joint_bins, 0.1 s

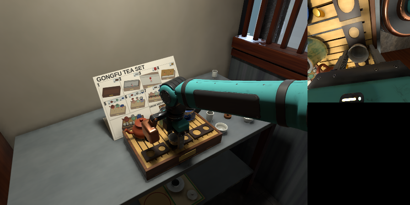R joints -15 -9 118 0 71 -78, 531 129 876, 0 0 -100, -100 -6 0, 64. Camera 76 397 1425, 76 -32 -57, -42 -90 -6

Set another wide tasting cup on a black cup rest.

128 128 127 128 130 128 149
